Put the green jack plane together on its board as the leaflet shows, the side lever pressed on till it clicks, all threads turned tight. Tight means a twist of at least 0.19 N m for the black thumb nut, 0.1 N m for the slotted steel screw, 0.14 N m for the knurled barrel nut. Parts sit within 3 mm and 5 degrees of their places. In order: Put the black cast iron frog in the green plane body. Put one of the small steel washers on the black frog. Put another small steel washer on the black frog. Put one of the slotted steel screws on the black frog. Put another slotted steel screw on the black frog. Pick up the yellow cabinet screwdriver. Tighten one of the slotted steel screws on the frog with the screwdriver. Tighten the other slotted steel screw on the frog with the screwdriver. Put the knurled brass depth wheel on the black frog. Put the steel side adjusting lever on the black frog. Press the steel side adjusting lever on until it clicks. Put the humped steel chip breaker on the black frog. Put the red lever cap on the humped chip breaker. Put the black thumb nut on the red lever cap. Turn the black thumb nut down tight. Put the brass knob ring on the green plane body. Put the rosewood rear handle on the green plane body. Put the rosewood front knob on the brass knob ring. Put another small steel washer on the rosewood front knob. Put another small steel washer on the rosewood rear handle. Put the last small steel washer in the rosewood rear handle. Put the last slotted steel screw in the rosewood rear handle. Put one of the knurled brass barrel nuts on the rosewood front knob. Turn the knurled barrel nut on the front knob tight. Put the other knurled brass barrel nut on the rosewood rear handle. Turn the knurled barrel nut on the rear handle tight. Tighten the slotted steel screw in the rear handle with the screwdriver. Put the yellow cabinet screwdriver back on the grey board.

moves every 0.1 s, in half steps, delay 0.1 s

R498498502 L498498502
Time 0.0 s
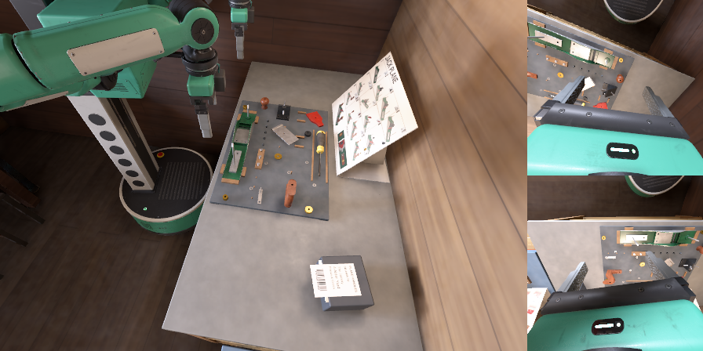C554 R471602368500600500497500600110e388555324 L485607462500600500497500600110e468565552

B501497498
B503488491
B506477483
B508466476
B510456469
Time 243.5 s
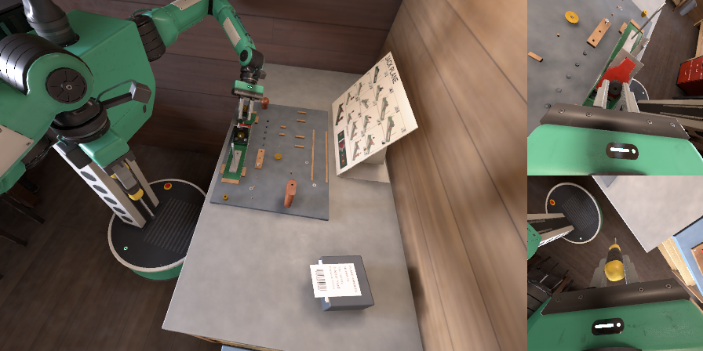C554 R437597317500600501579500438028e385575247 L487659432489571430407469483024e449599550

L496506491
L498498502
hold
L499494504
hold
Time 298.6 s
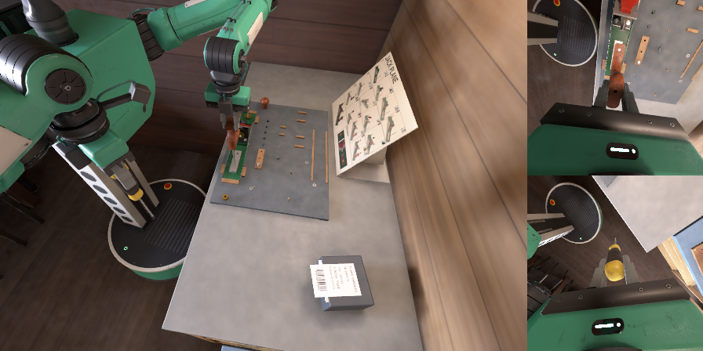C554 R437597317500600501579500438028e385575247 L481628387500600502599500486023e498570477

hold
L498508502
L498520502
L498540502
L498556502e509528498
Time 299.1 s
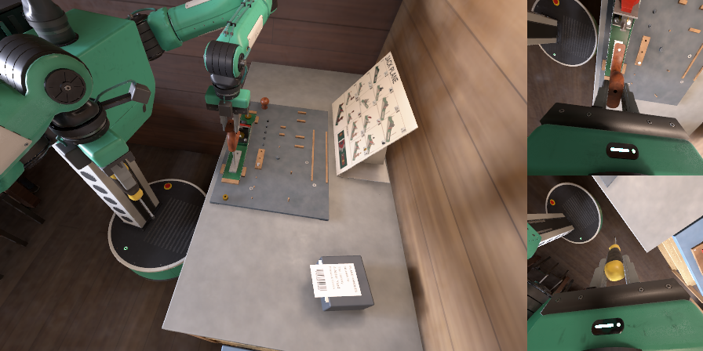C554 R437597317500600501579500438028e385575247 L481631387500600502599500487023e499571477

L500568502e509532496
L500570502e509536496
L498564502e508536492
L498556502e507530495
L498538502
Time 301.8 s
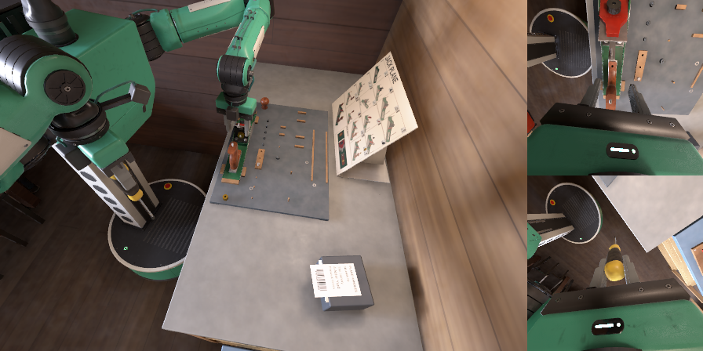C554 R437597317500600501579500438028e385574247 L486644405500600501594500466052e494582500

L535506618500540500500e441526618
L536506616500540500500e435526611
L536506616502538500500e431526601
L535506618502538500500e427528590
L536506616500540500500e423526581
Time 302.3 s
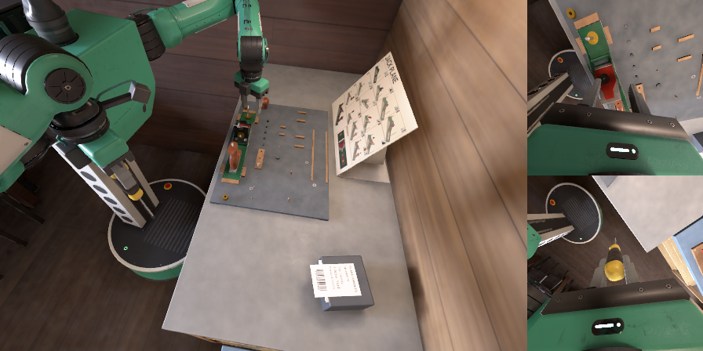C554 R437597317500600501579500438028e385574247 L496647437499600501576501435052e475589530

L536506614500540498500
L534510614500538498500
L533522610502538500500
L527536590502534500500
L517554555500526500500
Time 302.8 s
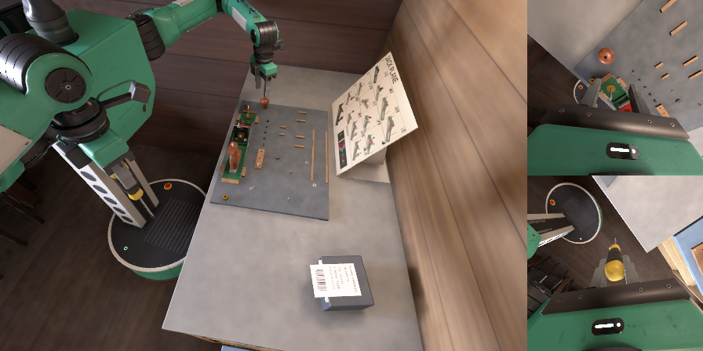C554 R437597317501600501579500438028e385575247 L505650465500600500550500413052e458595545

L507556524500516498500
L501542506502508498500
L498524500
L498510500
hold
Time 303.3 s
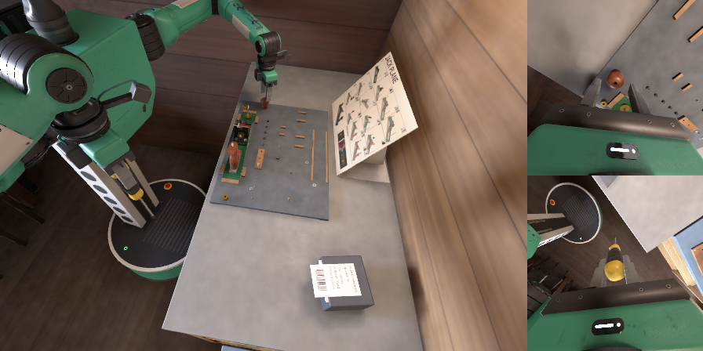C554 R437597317500600501579500438028e385575247 L507662473499600501538501407052e453598548

hold
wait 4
L498496498
hold
hold
hold
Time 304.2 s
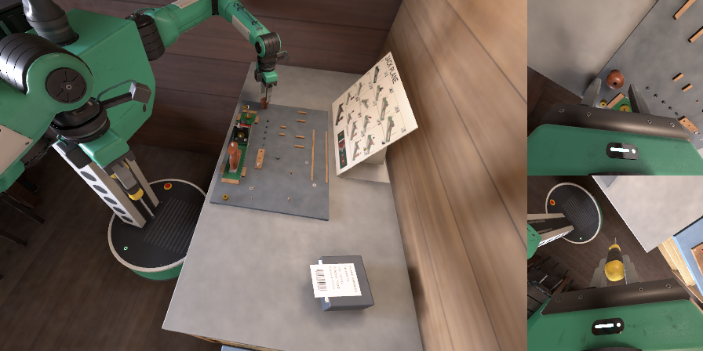C554 R437597317500600501579500438028e385575247 L507662473500600501538501407052e453598547

L498506500498502500500
L496516499
L496530499
L498538500
L498532500
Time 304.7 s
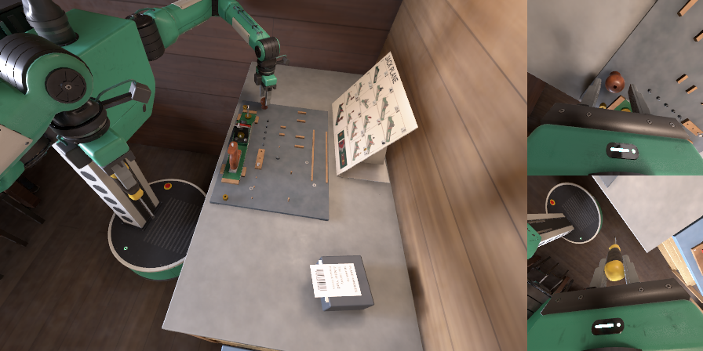C554 R437597317500600501579500438028e385575247 L507667473500600500537500407052e453599547

L498520500
L498508500
hold
hold
L498498502500500500460
L498498502500500500460
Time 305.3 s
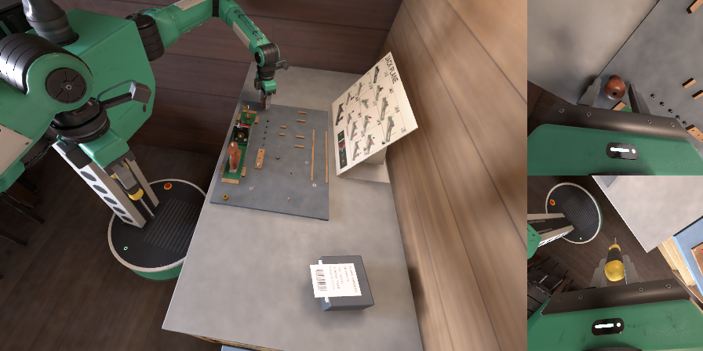C554 R437597317500600501579500438028e385575247 L507672473500600500537500407052e454600547

L498498500500500500460
L498498500500500500490
L498498500500500500490
L498498500500500500490
L498492500
L498482500e498492500
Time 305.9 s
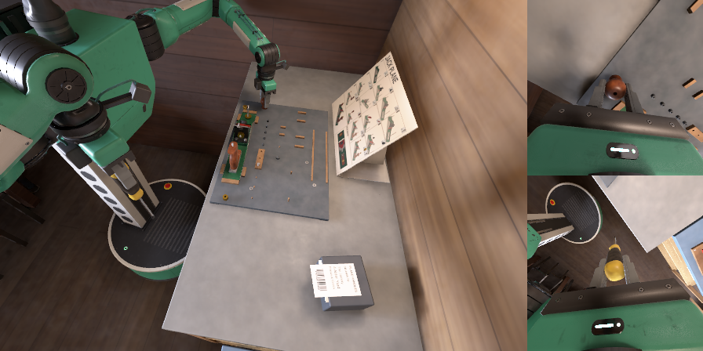C554 R437597317500600501579500438028e385575247 L507671473499600500537500407035e454600547

L498464500e496490499
L498446500e498488500
L493432494
L485422484
L467434466
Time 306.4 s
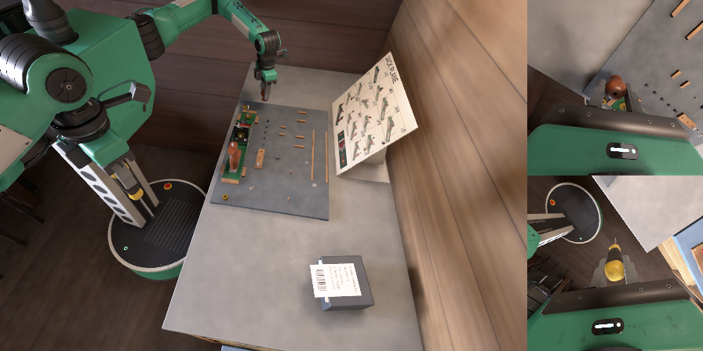C554 R437597317500600501579500438028e385574247 L506658472500600500537500407035e453598548

L445462443
L435486432500500500500
L440496438
L453498453e529490478
L468498468e522486482
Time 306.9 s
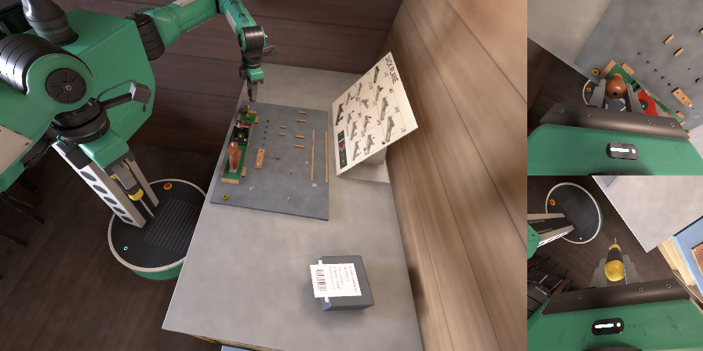C554 R437597317500600501579500438028e385575247 L492651456500600500537500407035e460595543

L483498484e512496492
L491498494e508502493
Le502498498
hold
hold
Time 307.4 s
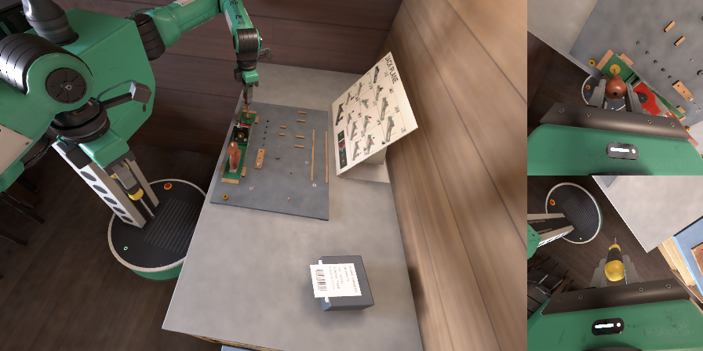C554 R437597317500600501579500438028e385574247 L490651454500600500537500407035e462594542

hold
L500502502
L500506502
L498510500
L498510500
L498510500
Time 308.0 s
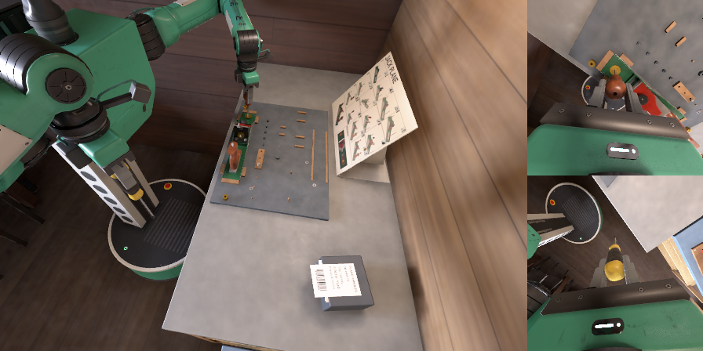C554 R437597317500600501579500438028e385574247 L490653454500600500537500407035e462594542

L498508500
L498508502
L498508502
hold
hold
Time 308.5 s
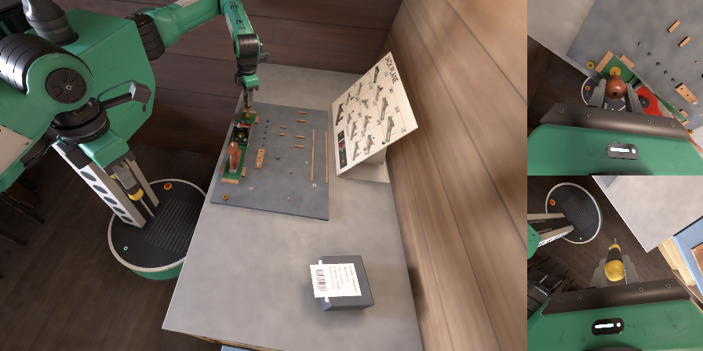C554 R437597317500600501579500438028e385574247 L490656454500600500537500407035e462595542

hold
L498506500
L498514500
L498528500
L500538500
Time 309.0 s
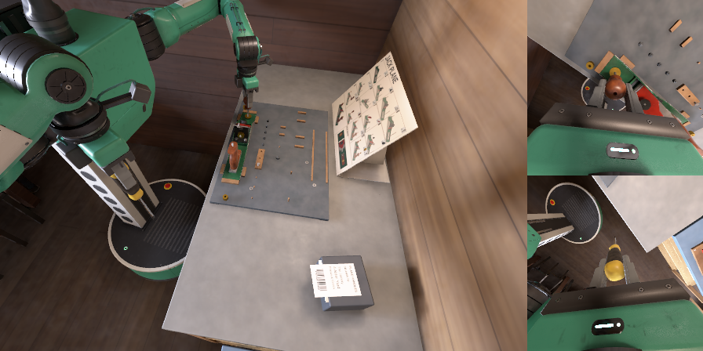C554 R437597317500600501579500438028e385574247 L490657454500600500537500407035e462595542

L500542502
L498538502
L498526502
L498514500
L498506500
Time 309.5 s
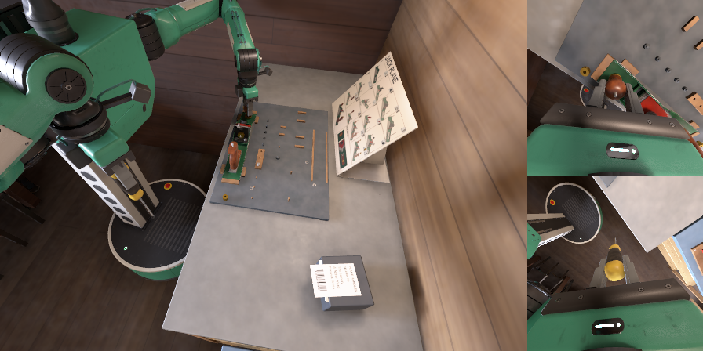C554 R437597317500600501579500438028e385574247 L490668454500600500537500407035e463598541

hold
hold
L498500500500500500513
hold
hold
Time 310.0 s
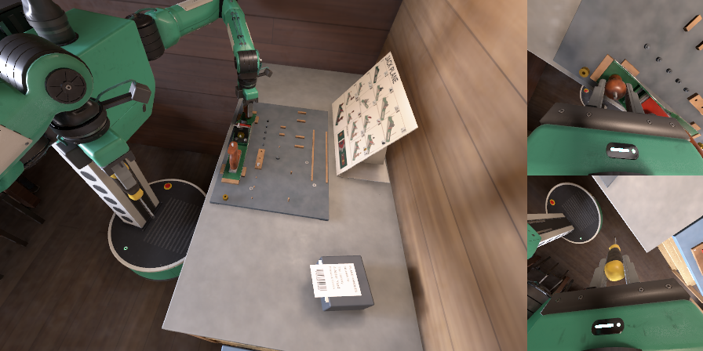C554 R437597317500600501579500438028e385575247 L490669454500600500537500407048e463598541

hold
L498492502
L498480502
L498464500
L498448500
L501444496
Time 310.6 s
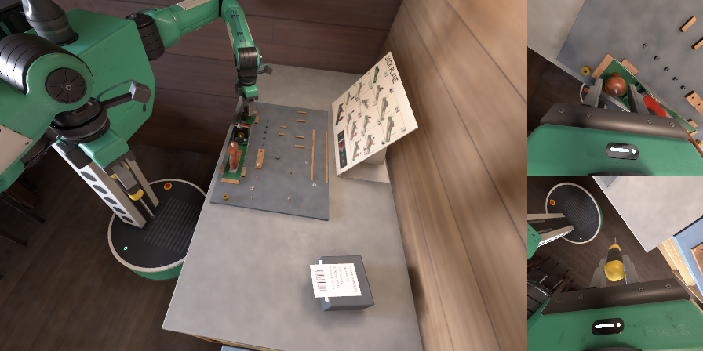C554 R437597317500600501579500438028e385574247 L490663454500600500537500407048e462597542

L506454491500504500500
L521470478500508500500e527480477
L540486458500510500500
L561496436502514500500
L576500416500520500500
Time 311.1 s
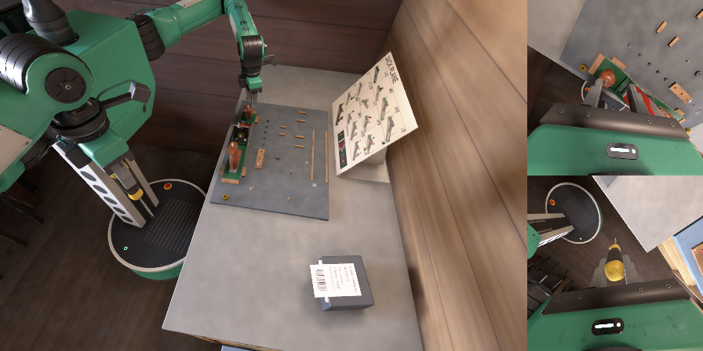C554 R437597317500600501579500438028e385575247 L495655449500600500532500405048e468593537

L583498410500522498500
L586498408500522498500e574486404
L588498407498522498500
L588498405498522498500
L588498407498522498500
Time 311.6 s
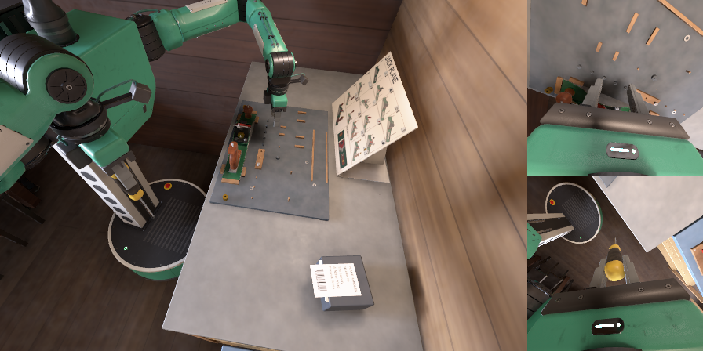C554 R437597317500600501579500438028e385575247 L519655425500600501513501401048e489590512

L590500407500522498500e547500388
L587510411500522498500e539504388
L580528415498522498500e533520388
L561550438498518498500e521532414
L532570468498512498500
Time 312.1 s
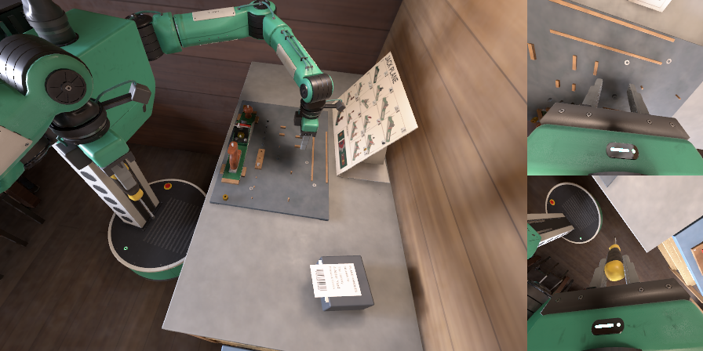C554 R437598317500600501579500438028e385574247 L544659398500600501490501400048e502594478

L512568492498506498500
L501550504498504498500
L499526504
hold
hold
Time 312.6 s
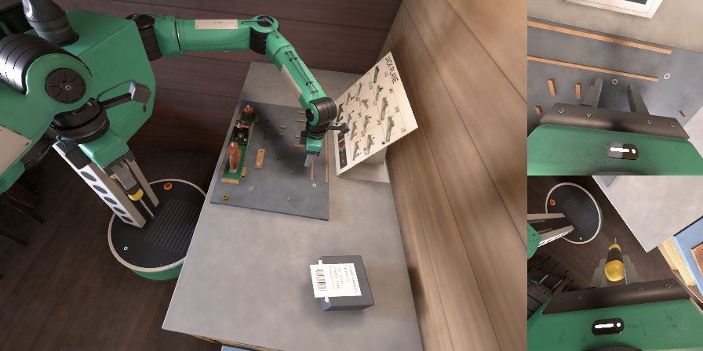C554 R437597317500600501579500438028e385574247 L547672395500600500485500401048e503600475

L498500502
hold
hold
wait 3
L499498504
hold
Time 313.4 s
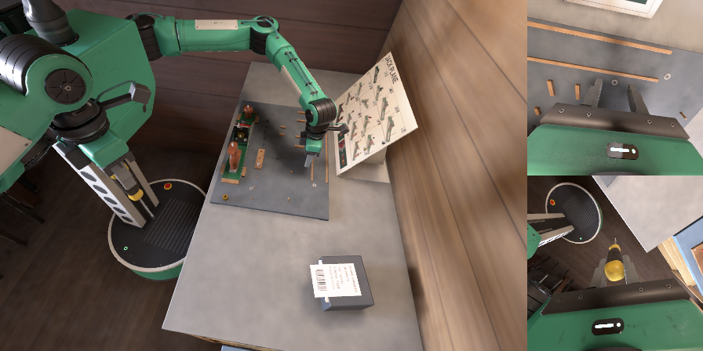C554 R437597317500600501579500438028e385574247 L547673395501600500485500401048e503600476

hold
hold
L498506502500500500471
L498514502
L498518502
L498516502
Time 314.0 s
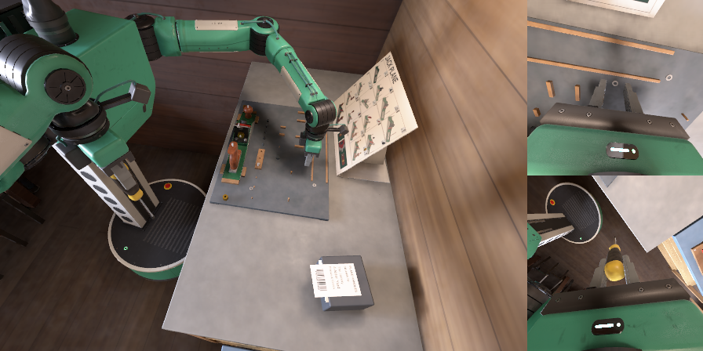C554 R437597317500600501579500438028e385574247 L547675395500600500485500401019e503602475

hold
hold
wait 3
L500500502500500500493
hold
hold
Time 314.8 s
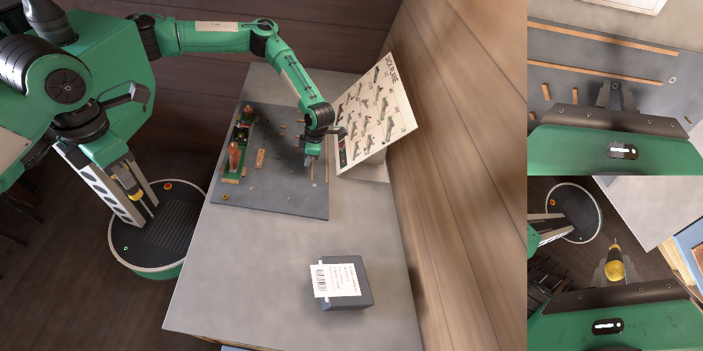C554 R437597317500600501579500438028e385574247 L547676396500600500485500401012e503602475

L498500502
hold
hold
L498500502500500500497
hold
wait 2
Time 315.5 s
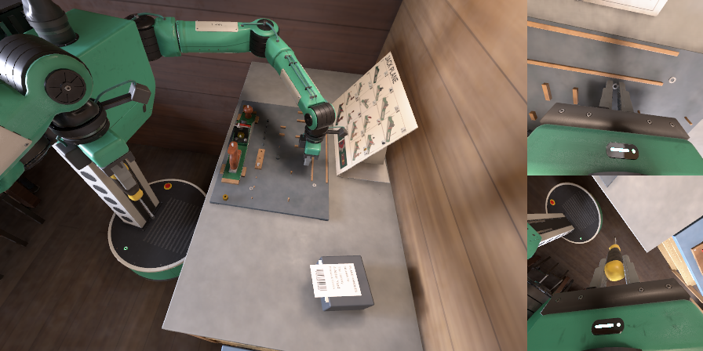C554 R437597317500600501579500438028e385574247 L547676396500600500485500401010e503602475

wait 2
L498490502500500500495
L498474502500500500495
Re502500500 L500450502500500500495e500474500
L497432505e500462502
L484418517
